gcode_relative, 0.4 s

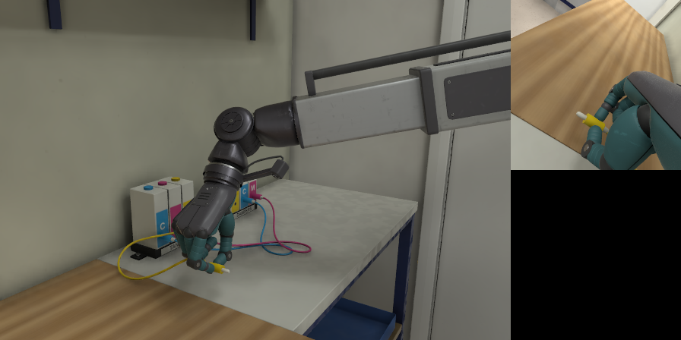R 435 536 57, -7 -3 -100, -34 94 0, 0, tips 18 37 103, 19 58 103, 7 32 71, -8 28 65, -17 31 57. Base. Camera -106 859 378, 78 -58 -24, -60 -80 0

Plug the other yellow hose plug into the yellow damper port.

G91 G1 X26.1 Y-40.1 Z30.6 A-0.1 B-0.1 C-28.4 S0.0
M100 (middle) 0.1 1.0 -1.5
M100 (ring) -0.9 0.9 -0.9
M100 (little) 0.4 -0.1 -0.9
